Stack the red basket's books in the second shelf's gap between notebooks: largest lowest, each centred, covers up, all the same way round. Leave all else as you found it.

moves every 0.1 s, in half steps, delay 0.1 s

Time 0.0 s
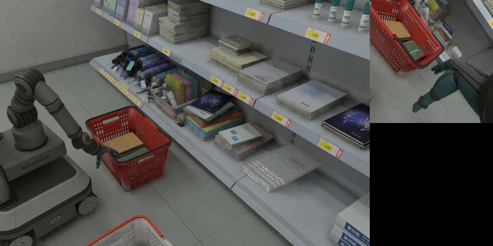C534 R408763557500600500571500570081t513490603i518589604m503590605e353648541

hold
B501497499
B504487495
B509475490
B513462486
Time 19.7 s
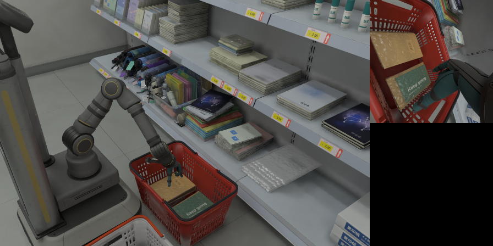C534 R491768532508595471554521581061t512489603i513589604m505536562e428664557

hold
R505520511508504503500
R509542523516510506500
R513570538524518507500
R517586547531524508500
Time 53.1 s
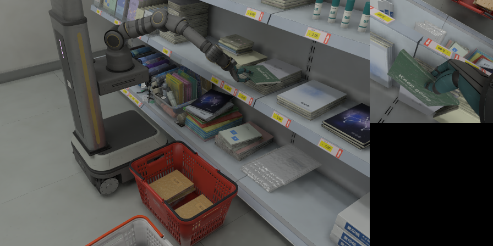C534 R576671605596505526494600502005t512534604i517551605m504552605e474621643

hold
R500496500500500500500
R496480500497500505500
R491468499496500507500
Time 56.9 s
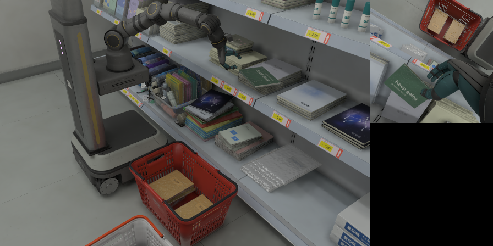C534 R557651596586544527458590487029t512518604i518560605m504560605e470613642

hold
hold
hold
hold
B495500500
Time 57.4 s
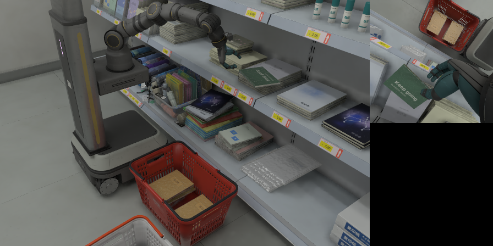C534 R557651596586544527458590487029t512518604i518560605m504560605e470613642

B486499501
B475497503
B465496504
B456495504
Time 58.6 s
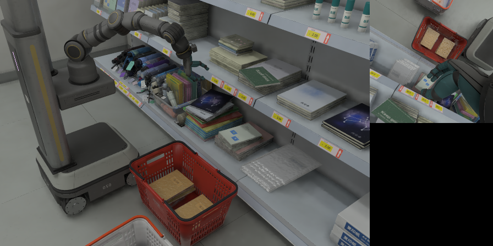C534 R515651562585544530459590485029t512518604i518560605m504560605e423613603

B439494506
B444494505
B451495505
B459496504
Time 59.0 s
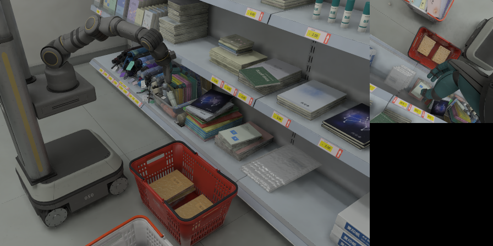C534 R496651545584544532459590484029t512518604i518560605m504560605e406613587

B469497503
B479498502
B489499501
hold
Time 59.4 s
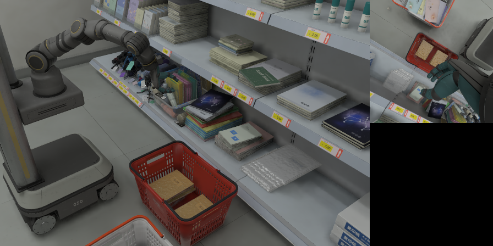C534 R489651540584544532459590484029t512518604i518560605m504560605e399613581

hold
hold
hold
B500499500
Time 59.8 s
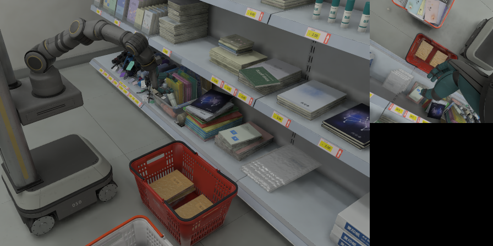C534 R489651540584544532459590484029t512518604i518560605m504560605e399613581

B499492498
B499485497
B499483497
hold
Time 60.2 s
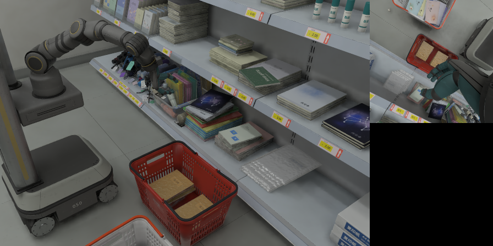C534 R491651535584544532459590484029t512518604i518560605m504560605e402613576

hold
hold
hold
hold
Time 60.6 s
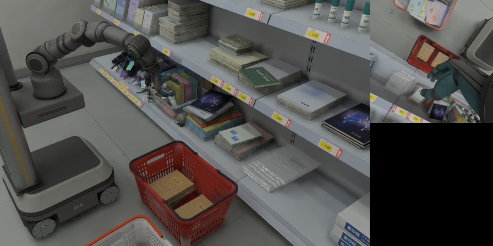C534 R492651534584544532459590484029t512518604i518560605m504560605e402613576

B500499500
B498492500
B495483500
B494480501
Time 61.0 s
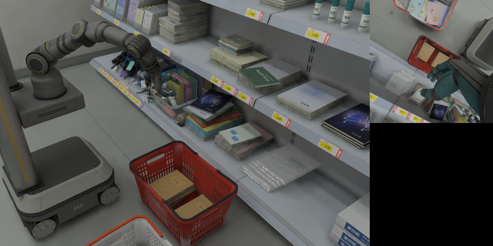C534 R494651530584544532459590484029t512518604i518560605m504560605e403613573

B497487501
hold
hold
hold
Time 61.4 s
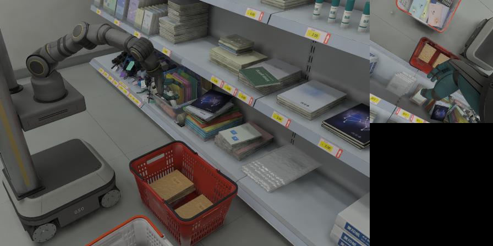C534 R495651528584544532459590484029t512518604i518560605m504560605e405613570

hold
hold
B500494500
B500483500
B500469500
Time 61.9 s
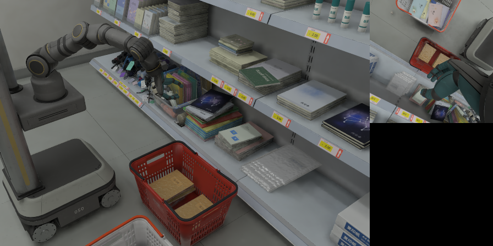C534 R496651528584544532459590484029t512518604i518560605m504560605e407613568

B500457500
B500448499
B500441499
B500436500
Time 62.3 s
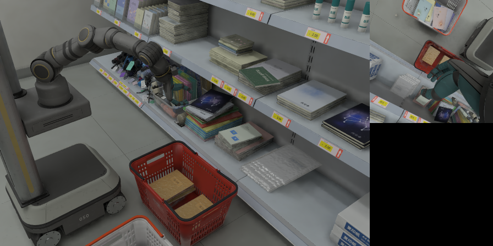C534 R510651510584544532459590484029t512518604i518560605m504560605e420613551

B500435500
B500436499
B500441499
B500448500
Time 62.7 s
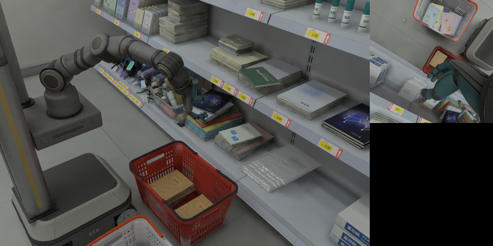C534 R525651491584544532459590484029t512518604i518560605m504560605e436613530

B500458500
B500470500
B500483500
hold
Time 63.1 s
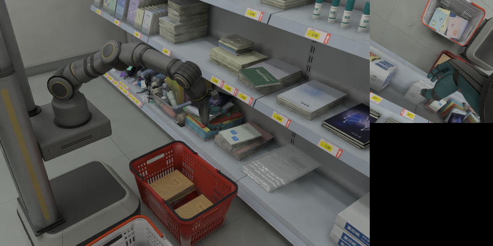C534 R535652478584544532459590485029t512518604i518560605m504560605e445613520

hold
hold
hold
hold
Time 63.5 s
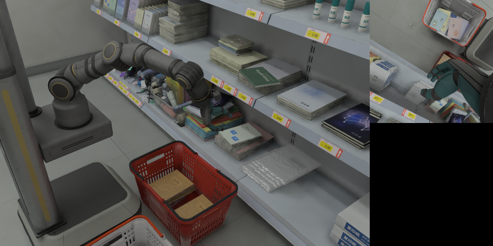C534 R535651478584544532459590484029t512518604i518560605m504560605e445613520

hold
R500500500
R500506500e500508500
R500516500e500518500
R499530502e500530500
R501540503e500542500
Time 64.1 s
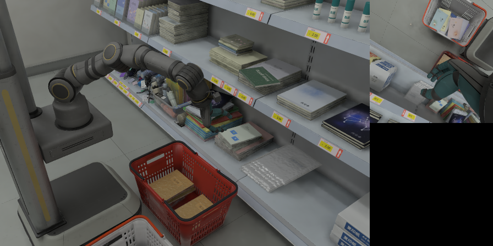C534 R535654478584544532459590484029t512518604i518560605m504560605e445615520

R501552503e500550500
R502562501e502556501
R500566500e501558503
R500566500e501558503
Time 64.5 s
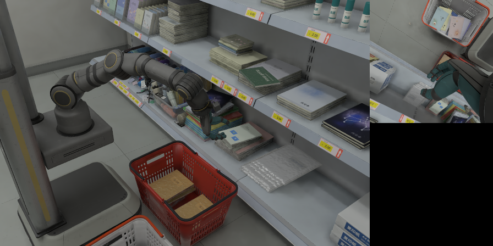C534 R535664478584544532459590484029t512518604i518560605m504560605e445623520

R500562500e502558501
R500558500e500556500
R500554500e500556500
R500554500e500556500
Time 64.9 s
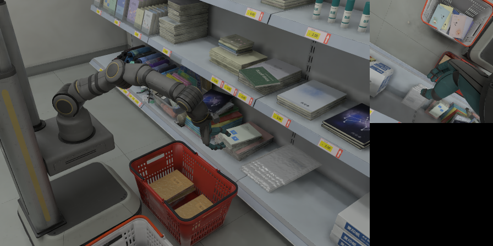C534 R535672478584544532459590484029t512518604i518560605m504560605e445632520

R499554502e500556500
R499556502e500558500
R499558502e500558500
R500556500e500558500
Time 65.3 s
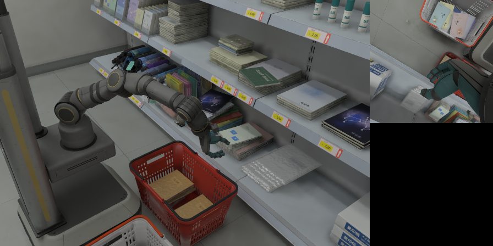C534 R535683478584544532459590484029t512518604i518560605m504560605e445641520

R500554500e500556500
R500554500e500556500
R500558500e500556500
R500556500e500556500
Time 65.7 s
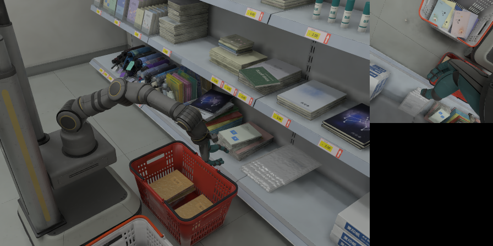C534 R535691478584544532459590484029t512518604i518560605m504560605e445650520

R502556501e500556500
R502552501e500556500
R500554500e500554500
R500552500e500554500
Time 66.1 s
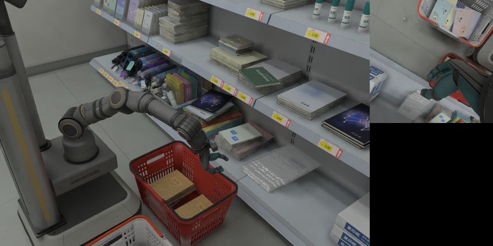C534 R535699478584544532459590484029t512518604i518560605m504560605e445659520

R500552500e500552500
R499550502e500552500
R499552502e500554500
R499554502e500556500
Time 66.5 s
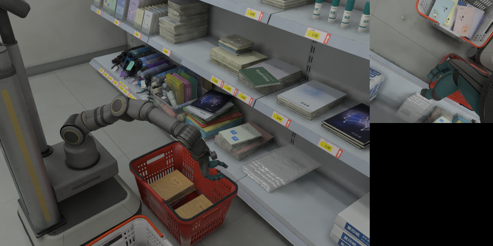C534 R535708478584544532459590484029t512518604i518560605m504560605e445667520

R500552500e498558499
R500544500e498556496
R500532500e498544496
R502520501
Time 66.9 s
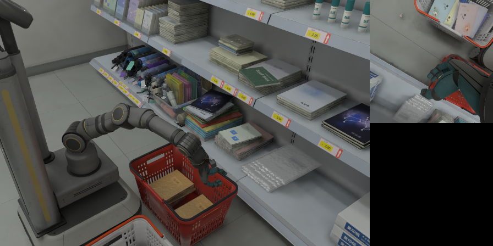C534 R535715478584544532459590484029t512518604i518560605m504560605e445676520

R502508501
hold
hold
R484520521511522505500t501497500i500503500m500503500
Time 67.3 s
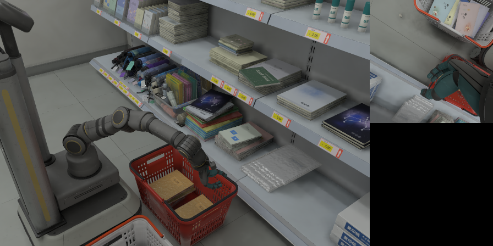C534 R535716478584544531459590485029t512518604i518561605m504560605e445678519

R467538543521544511500t501491500i500509500m500509500
R455552561529562514500t500486500i500514500m500514500
R449556567532568516500t500483500i500517500m500517500
R448558569534570517500t500482500i500517500m500517500
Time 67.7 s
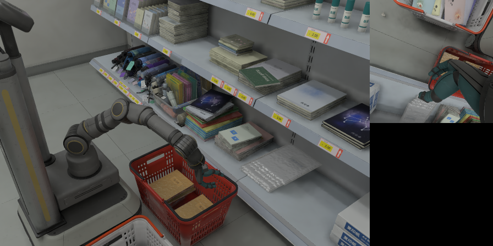C534 R530722485588546514453588508056t512505604i518575606m503574605e442671531

R447558570536570519500t500484499i500514499m500516500
R450560570536570519500m500510500
R450560570536570519500i500503499
R451558568536572519500
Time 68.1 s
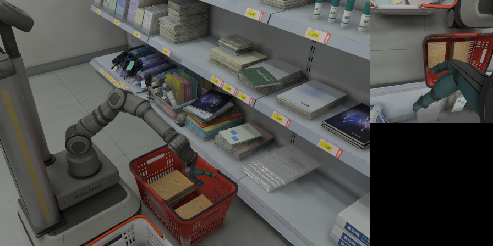C534 R521732495584554490455578543081t512490603i518588605m503589606e438667541

R451556568536572519500
R453556567535572520500
R453558567534570517500
R453558567534570517500
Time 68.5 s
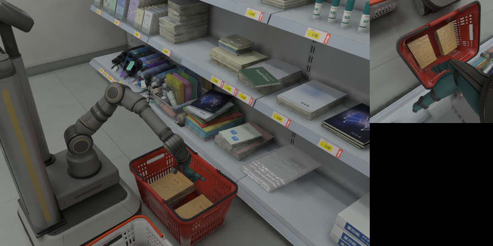C534 R512743506568567469473562574081t512490603i518588605m503590606e434665548

R453558565534570517500
R453556565536572519500
R454556563536572519500
R456556564536572519500
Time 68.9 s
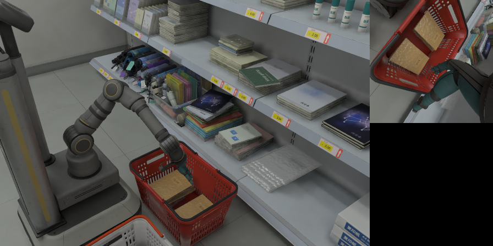C534 R504752516547579460501544590081t512490603i518588605m503590606e431664554

R455558561534570517500
R455558561534570517500
R455558561534570517500
R455556561537572517500e495508523
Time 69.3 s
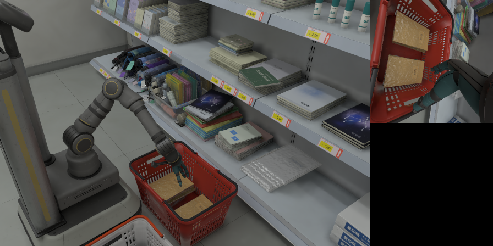C534 R496762526523590463533529590081t512490603i518588605m503590606e430665557

R456554557534568517500
R468540541526550512500
hold
hold
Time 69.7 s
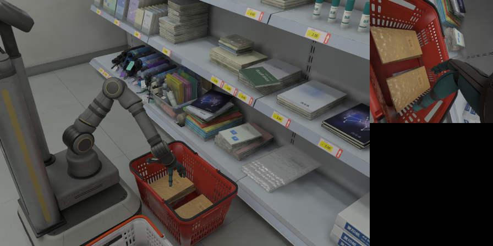C534 R491768532509595470554521582081t512490603i518588605m503590606e429666560

R496502502
hold
hold
R517516492501504498500
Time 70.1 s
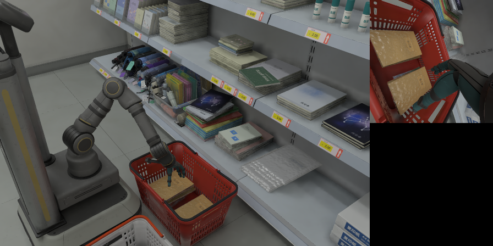C534 R490768532508595471555520581081t512490603i518588605m503590606e429666560

R534534481504508498500
R555556471508512496500
R567570463510514492500
R578582458511518490500
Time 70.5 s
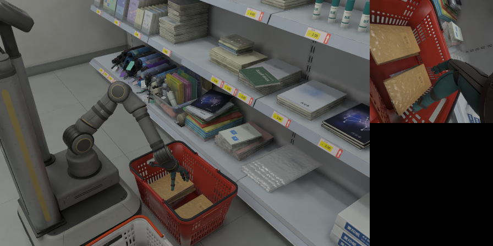C534 R497775529508596473559517579081t512490603i518588605m503590605e437673558

R584588452512520489500
R588592450514520490500
R588594450514520490500
R587592452512520489500
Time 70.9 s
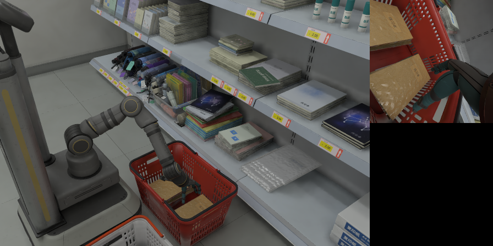C534 R511789522510597479568508573081t512490603i518588605m503590605e449688550

R582586456512520489500
R572576459511518490500
R560562467508514491500
R540542479506510494500
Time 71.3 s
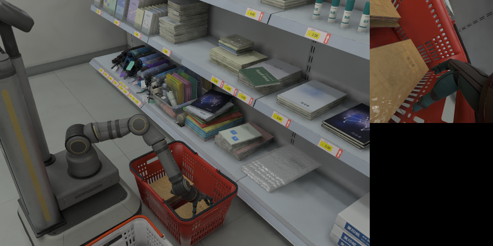C534 R523802516513598484575501566081t512490603i518588605m503590605e455703541

hold
hold
hold
hold
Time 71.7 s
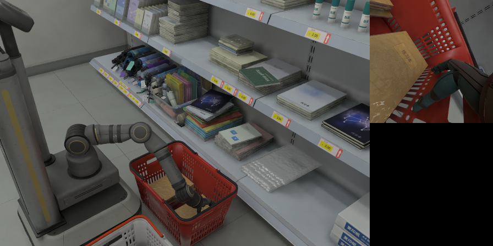C534 R526805514514598485576499564081t512490603i518588605m503590605e455707538

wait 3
Ri499501500m500494500
Ri497501499m500474496
Ri496501499m501455479
Ri496501499m501457465
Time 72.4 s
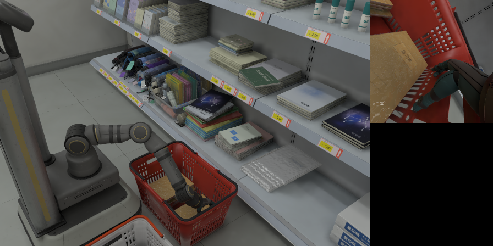C534 R526805514514598485576499564073t512490603i515588604m504562600e455707538

Rm500475464
hold
Rm501498491
Rm501500496
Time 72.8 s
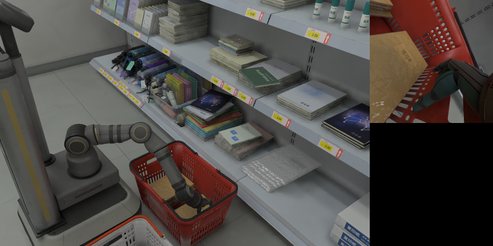C534 R526805514514598485576499564061t512490603i513589603m505537564e455707538

Rm501500498
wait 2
R502518497
R504538493
R505556492
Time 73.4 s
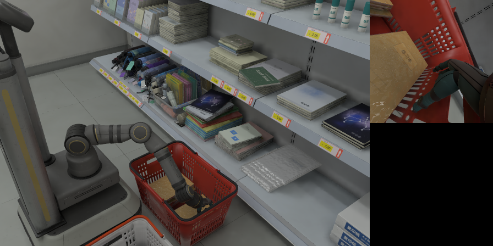C534 R526806514514598485576499564061t512490603i513589603m505537562e455708538

R507560490
R504556493498500499500
R501548498
R495532508
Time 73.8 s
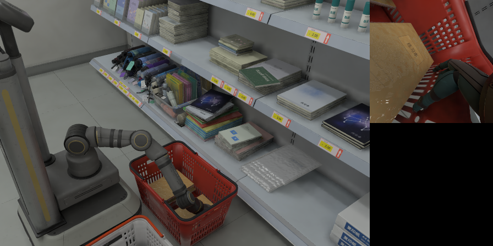C534 R527815513514598485576499565061t512490603i513589603m505537562e455717534

R487516516
R483506522e500492522
R480500527e501488527
R477500528e500486529
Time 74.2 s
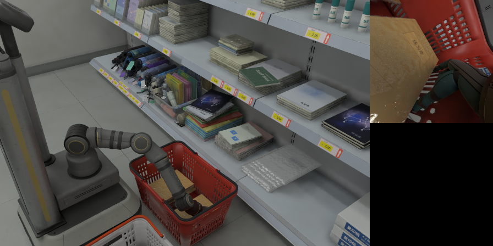C534 R524818516514598484576499564061t512489603i512589603m505537562e455716537

R479496525t501500500
R486484517i501499501
R495472508
R499460502
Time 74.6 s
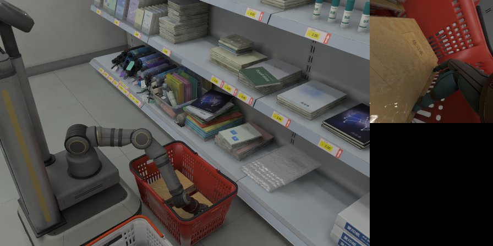C534 R522816519515598484576499564061t513490603i513589604m505537562e455713540

R501456498
R501466498
Ri500501500
hold
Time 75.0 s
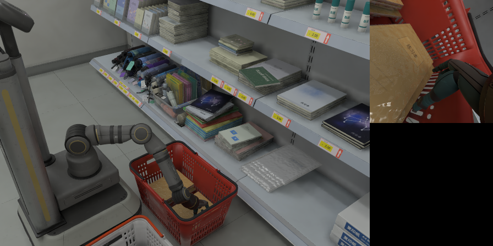C534 R522811518515598484576499564060t513490603i513589604m505537562e455709541

hold
hold
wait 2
Ri501501500m499500507
Ri503501500m499506523
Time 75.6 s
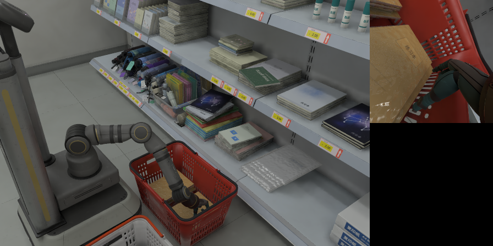C534 R522811518514598484576499565060t513490603i514588604m505536567e455708541

Ri504501500m498528538
Rm499548533
Ri502500500m500546518
Rm499526503
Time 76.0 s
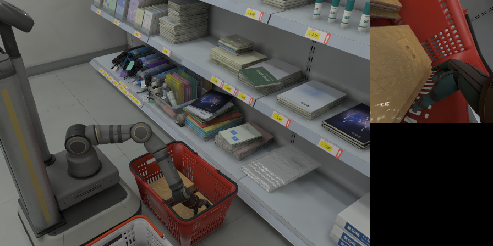C534 R522811518514598484576499565081t513490603i517589604m504578606e455708541

Rm500511500
hold
hold
R499498502500496500500t500502501i500498501m500499500
R488496514495476504500t500510501i500491501m500494500
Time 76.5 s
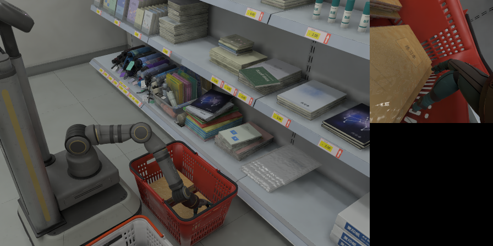C534 R522811518514598484576499565081t513490603i518589604m504589605e455708541

R476492530490454508500t500516501i500485501m500488500
R467488543485436512500t500511501i500488500m500488500
R461486549484426513500t500508500i500490500m500488500
R460486550483424515500i500495500m500490500
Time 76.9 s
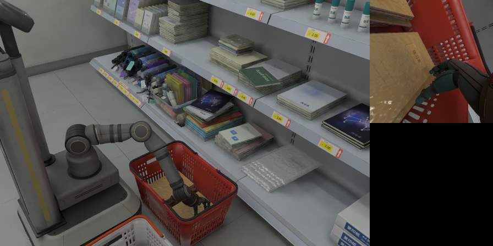C534 R518809523515597483559506581059t513504607i518574605m504577605e455707544

R458488549483422515500t500502498i500495500m500495500
R459488552483422515500t500499500i500499500m500499500
R459488552483422515500t500504500i500494500m500497500
R459486552483422515500t500502500i500499500m500498500
